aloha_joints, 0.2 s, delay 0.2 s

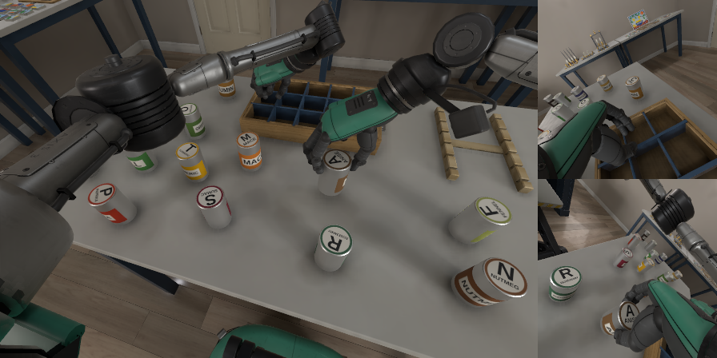R joints 95 38 -84 102 111 -64 -45, 444 6 922, 2 2 -100, -23 97 1, 43, tips 15 17 124, 24 74 126, 6 75 125, -10 43 56, -22 42 51. L joints 90 14 -82 56 38 -107 129, 675 192 893, 25 9 -97, 0 -100 -9, 17, tips 15 -30 124, 24 -63 126, 6 -63 125, -10 -40 64, -22 -40 57. Torso joints 204. Base. Head 17 43. Camera 152 24 1244, 57 22 -79, 29 -96 -5
[1.579, 0.251, -1.424, 0.982, 0.655, -1.866, 2.251, 0.18, 0.015, -0.030, 0.124, 0.024, -0.063, 0.126, 0.006, -0.063, 0.125, -0.010, -0.040, 0.064, -0.022, -0.040, 0.057, 1.650, 0.655, -1.466, 1.774, 1.938, -1.124, -0.786, 0.45, 0.015, 0.017, 0.124, 0.024, 0.074, 0.126, 0.006, 0.075, 0.125, -0.010, 0.043, 0.056, -0.022, 0.042, 0.051, 0.204, 0.000, 0.000, 0.000, 0.298, 0.751]

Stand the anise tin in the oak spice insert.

[1.581, 0.618, -1.407, 1.446, 0.747, -1.958, 2.231, 0.18, 0.015, -0.030, 0.124, 0.024, -0.063, 0.125, 0.006, -0.064, 0.125, -0.010, -0.040, 0.066, -0.022, -0.039, 0.059, 1.701, 0.602, -1.445, 1.512, 1.950, -1.156, -0.751, 0.29, 0.016, 0.033, 0.121, 0.022, 0.065, 0.124, 0.006, 0.067, 0.123, -0.010, 0.043, 0.056, -0.021, 0.041, 0.051, 0.205, 0.000, 0.000, 0.000, 0.296, 0.748]
